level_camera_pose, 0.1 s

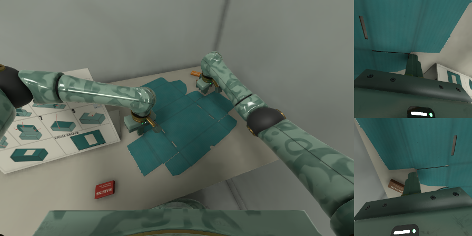R 160 456 509, 10 96 28, -79 24 -57, 0. L -169 472 257, -27 96 -5, -76 -25 -60, 0. Base. Head 0 54. Camera 487, 0 81 58, 100 0 0
R540614377510596528421524443000 L458618314473596495424475440000 B500500500 E500500

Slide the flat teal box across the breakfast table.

R540615377
